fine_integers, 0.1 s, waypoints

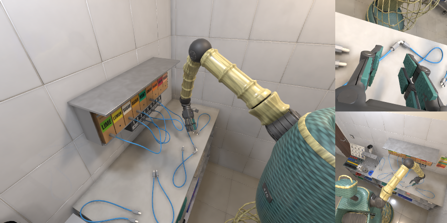R 432 -613 112, -25 59 -77, 53 75 40, 42. Base. Camera 501 319 919, 10 -81 -57, -99 -10 -2
43158,-61297,11212,-6400,-25385,-7581,4239,0,0,0

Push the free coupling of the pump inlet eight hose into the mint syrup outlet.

42143,-58628,9037,-10521,-19480,-8379,4242,2,0,1
